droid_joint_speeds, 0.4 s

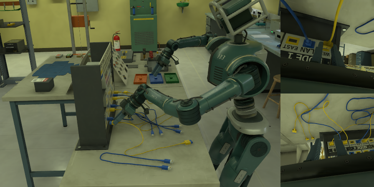R joints 76 96 -75 128 80 -57 20, 419 -370 1057, 56 14 -82, -26 97 -1, 35. L joints 71 30 -81 91 33 -69 68, 628 115 976, 71 0 -71, 0 100 0, 23. Torso joints 441. Base. Camera 481 1386 1615, 2 -93 -37, -100 0 -3

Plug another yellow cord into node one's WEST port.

[0.00, 0.00, 0.00, 0.00, 0.00, 0.00, 0.00, 0.68, 0.00, -0.04, 0.00, -0.06, 0.00, 0.02, -0.02, 1.00, 0.000, 0.000, 0.000, 0.000]
